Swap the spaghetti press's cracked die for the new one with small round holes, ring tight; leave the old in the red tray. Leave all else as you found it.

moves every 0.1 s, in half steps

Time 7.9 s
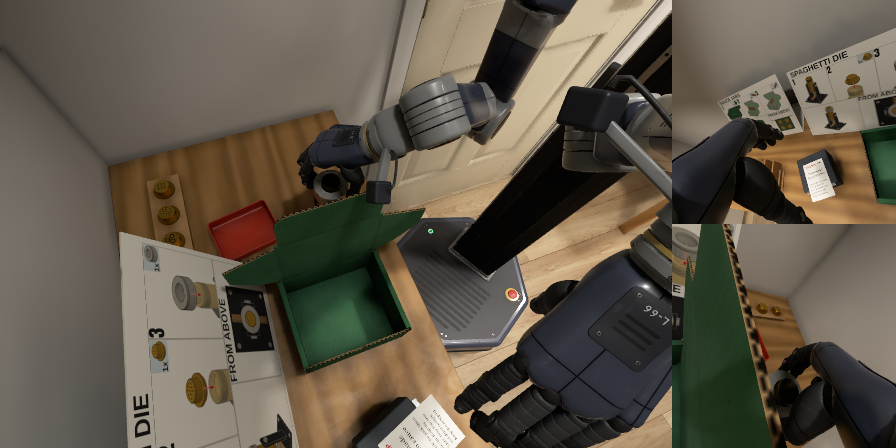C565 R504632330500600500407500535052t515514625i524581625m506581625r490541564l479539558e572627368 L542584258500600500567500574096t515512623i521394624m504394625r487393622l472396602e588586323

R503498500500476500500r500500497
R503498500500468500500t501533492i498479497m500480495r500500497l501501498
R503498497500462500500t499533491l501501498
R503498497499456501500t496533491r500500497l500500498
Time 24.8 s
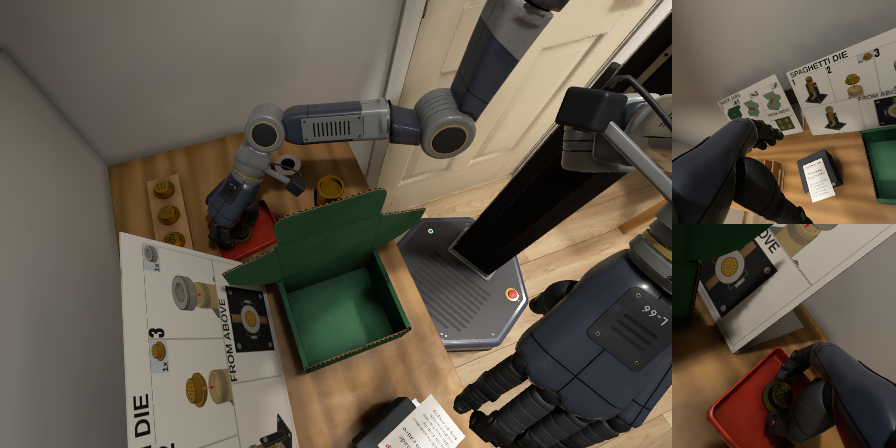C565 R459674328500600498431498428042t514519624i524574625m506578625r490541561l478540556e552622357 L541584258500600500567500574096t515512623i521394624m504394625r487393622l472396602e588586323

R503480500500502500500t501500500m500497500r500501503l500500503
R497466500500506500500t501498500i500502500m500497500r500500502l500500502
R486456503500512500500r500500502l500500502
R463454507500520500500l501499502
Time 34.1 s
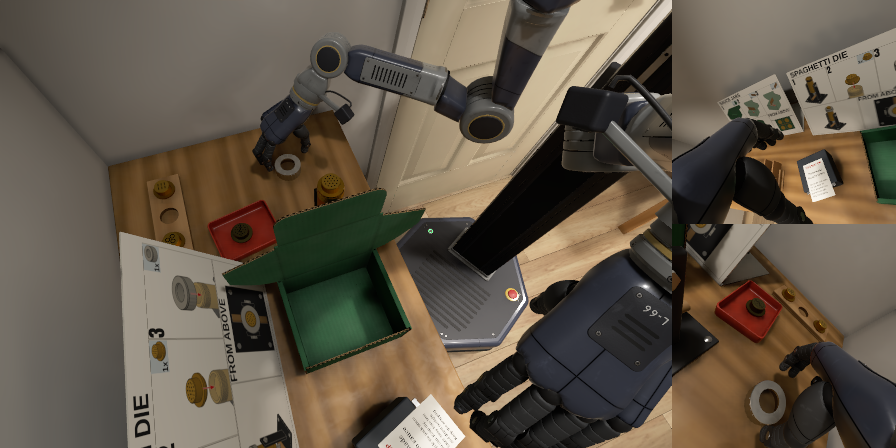C565 R480667369500600500413500451072t515503624i524590625m506590626r490540566l478539560e576627369 L542584258500600500567500574096t515512623i521394624m504394625r487393622l472396602e588586323

R503546503t500505500i500496500m500496500
R503538500t500513500i500488500m500488500
R503526500i500488500
R503512500t500512500i500488500m500488500
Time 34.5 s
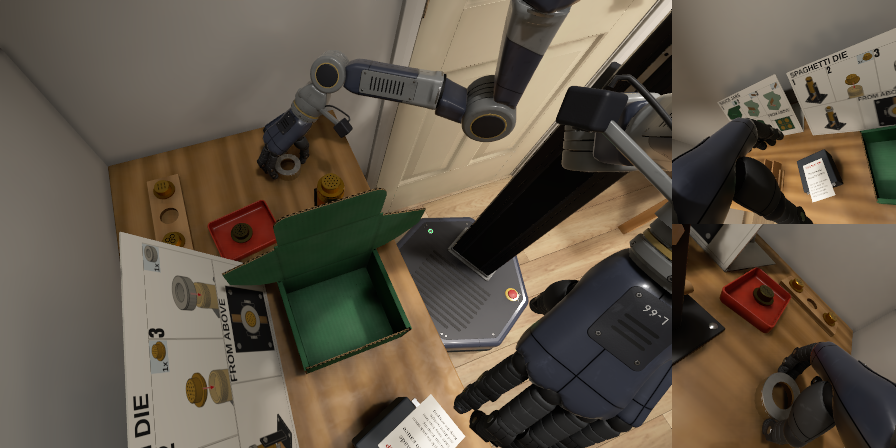C565 R480676370500600500413500451054t515512624i524581625m506581626r490540566l478539560e577627370 L541584258500600500567500574096t515512623i521394624m504394625r487393622l472396602e588586323

Rt500505500i499500500m500499499
Rt501518498i499495500m500494498r500501498l501500498
Rt502531493i498489498m500488496r500500497
R501498501t502533492i499486498m500485496l501500497
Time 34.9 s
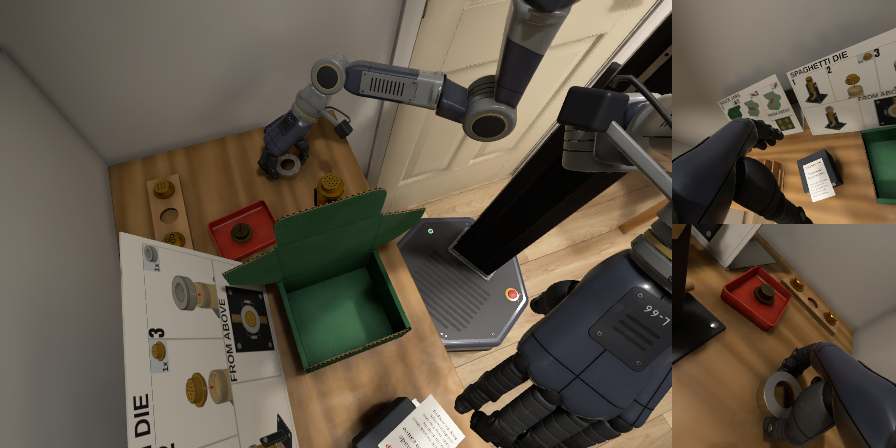C565 R480676370500600500413500451052t515514624i524580626m506581625r490540564l479539558e577627370 L542584258500600500567500574096t515512623i521394624m504394625r487393622l472396602e588586323

R500486500t502535491i498482497m500481495r500500497
R501468499500498500500i498481497r500500497l501500498
R504440496500490500500l501500498
R507416493500486500500r500500497l500500498
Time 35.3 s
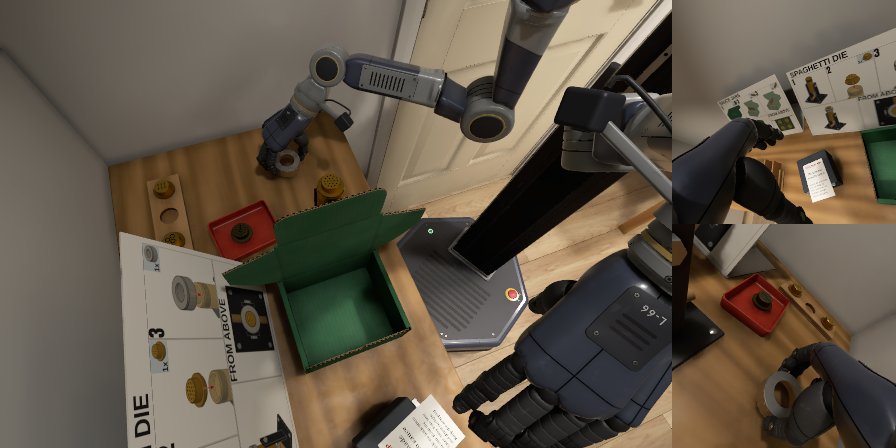C565 R480669369500600500415500448051t515514624i524580625m506580625r490540561l479539556e575627369 L541584258500600500567500574096t515512623i521394624m504394625r487393622l472396602e588586323

R512402484500484500500t502533491i499483497m500482495l500500498
R518398475500480500500t502532492i499484497m500483496r500501497l500500498
R523398467500480500500t502531492l500501498
R527402460500480500500t502530493i498485498m500484496r500501498l500501498e465496473
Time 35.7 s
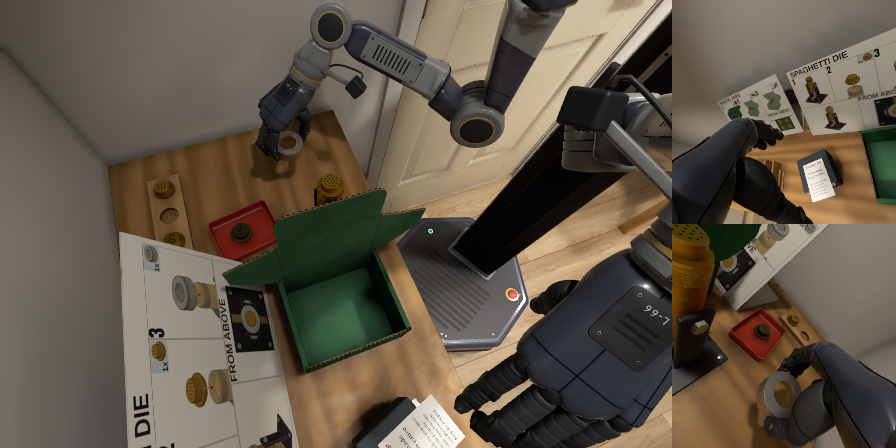C565 R483648364500600500423500437051t515514624i524579625m506580625r490540558l479540553e570626366 L541584258500600500567500574096t515512623i521394624m504394625r487393622l472396602e588586323

R532406451500480500500
R536410444499480499500t502529494i498486498r500501499l500501499
R539416441500480497500
R543422436501480499500m500485497r499501499l500501499
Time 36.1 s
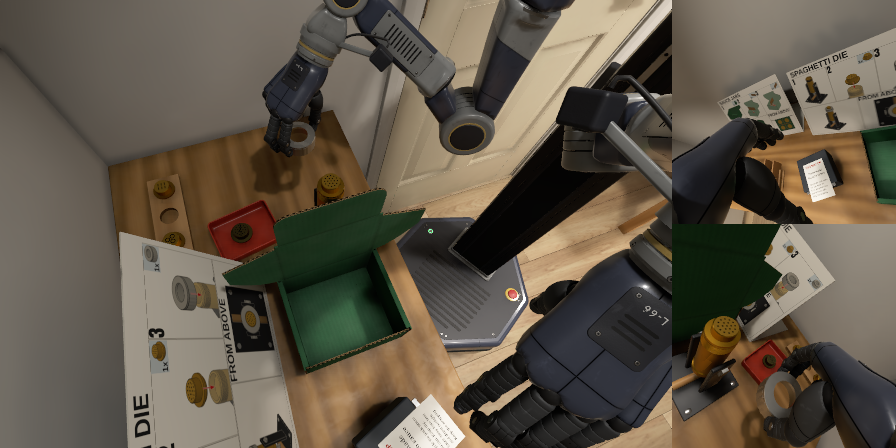C565 R490629352500600500433500426051t515514624i524580625m506580625r490541557l478541552e563625361 L541584258500600500567500574096t515512623i521394624m504394625r487393622l472396602e588586323

R546428431500480500500r499501499
R547436426499480499500
R547452426499482499500r500502499
R543472434500484500500
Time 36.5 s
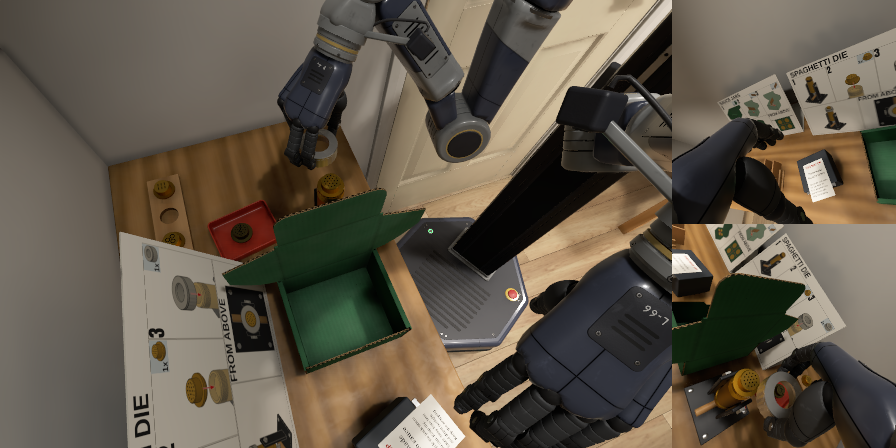C565 R500616336500600500445500417051t515514624i524580625m506580626r490542556l478542551e558623355 L541584258500600500567500574096t515512623i521394624m504394625r487393622l472396602e588586323

R531496455500488500500
R516512480499494499500
R508510494
hold
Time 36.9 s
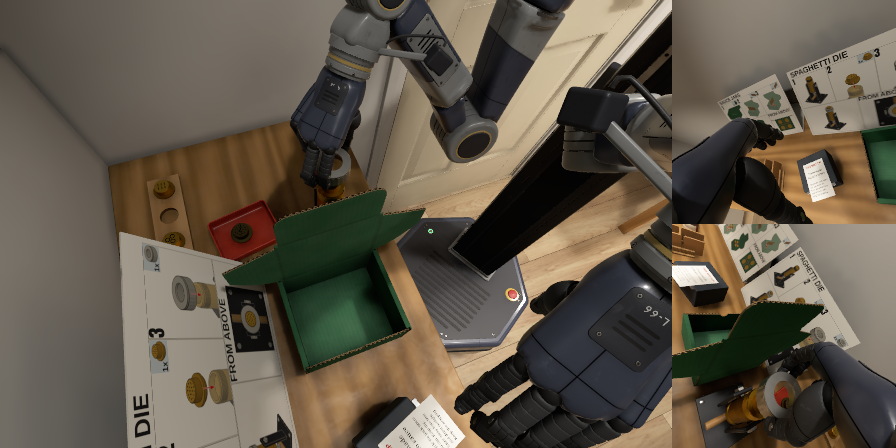C565 R504617330501600500449500414051t515514624i524580625m506580626r490543555l478542551e561624356 L542584258500600500567500574096t515512623i521394624m504394625r487393622l472396602e588586323

R503498500
hold
R503500500
R504510498500498503500
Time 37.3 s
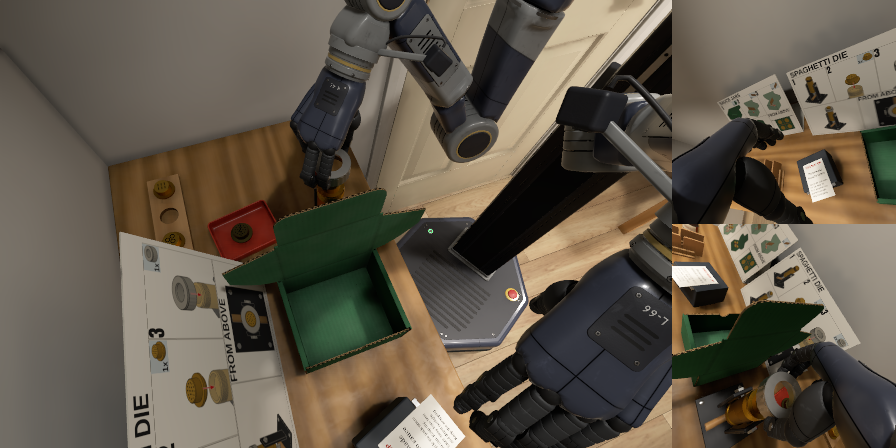C565 R504617330500600500449500414051t515514624i524580625m506580626r490543555l478542551e562624356 L541584258500600500567500574096t515512623i521394624m504394625r487393622l472396602e588586323

R504524498
R504536501500500503500
R504540501
R503530500
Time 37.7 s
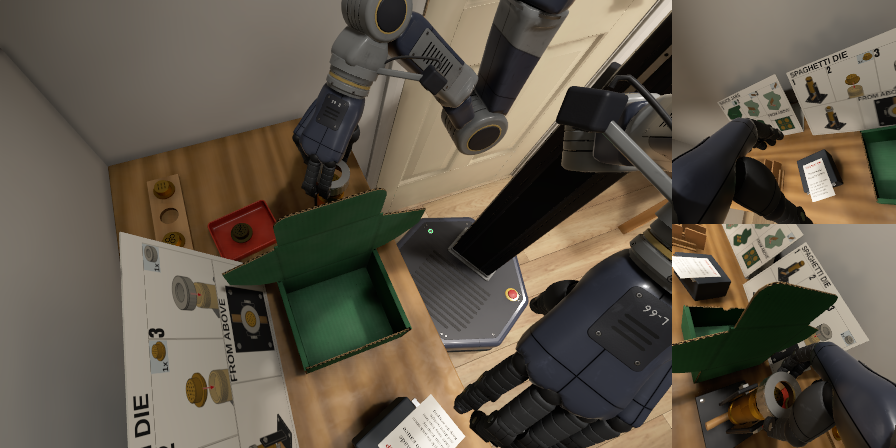C565 R504625330499600500450500413051t515514624i524580625m506580626r490543555l478542551e569626363 L542584258500600500567500574096t515512623i521394624m504394625r487393622l472396602e588586323

R503520500500502500500
R503516500500508500500
R503514500499516501500
R503510500499524501500
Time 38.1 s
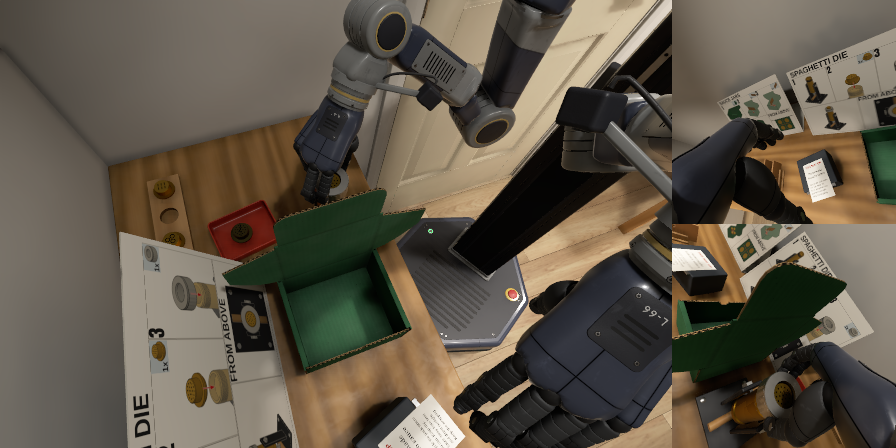C565 R504629330499600500445499417051t515514624i524579625m506580626r490543555l478542551e573627368 L541584258500600500567500574096t515512623i521394624m504394625r487393622l472396602e588586323

R503508500501528501500
R503506500501532501500
R503506500499536501500
R503502500499536501500
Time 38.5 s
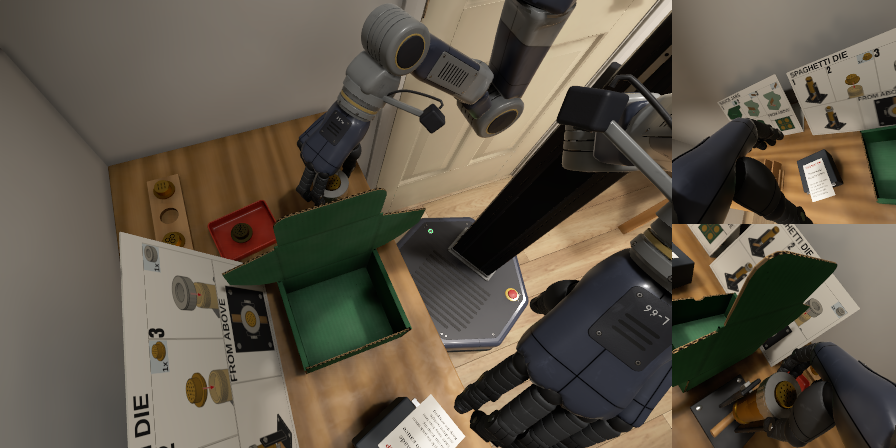C565 R504631330498600500426499433051t515513624i524579625m506580626r490543555l478542551e578627374 L542583258500600500567500574096t515512623i521394624m504394625r487393622l472396602e588586323

R503500500500534500500t504530493i499487498
R501502499500520500500
R503500500500506500500
R503500500
